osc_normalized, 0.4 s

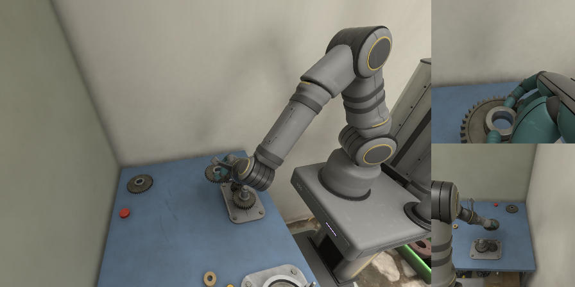R 448 -113 136, 53 -35 -77, -55 -83 0, 19, tips 13 17 91, 14 59 92, 5 38 53. Base. Camera 554 322 586, -18 -78 -60, -97 23 -1

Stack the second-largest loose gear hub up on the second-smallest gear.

[-0.368, 0.229, -0.098, -0.001, 0.001, -0.089, 0.90, 0.000, 0.000, 0.000, 0.000, 0.000, 0.000, 0.000, 0.000, 0.000, 0.000, 0.000, 0.000]
